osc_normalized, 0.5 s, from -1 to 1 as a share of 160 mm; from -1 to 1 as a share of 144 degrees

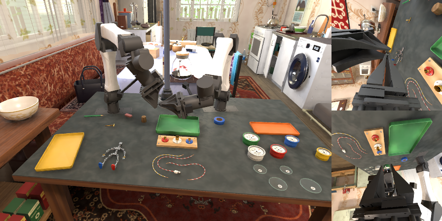R 320 -74 166, 0 60 -80, -100 2 1, 23. L 321 -44 169, -2 -97 -23, -4 23 -97, 4. Camera 1042 -73 527, -88 6 -47, 6 100 1

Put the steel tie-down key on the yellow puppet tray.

[0.005, 0.002, 0.001, 0.000, -0.001, -0.001, 1.00, -0.003, 0.000, 0.000, 0.000, 0.000, 0.000, 0.21]
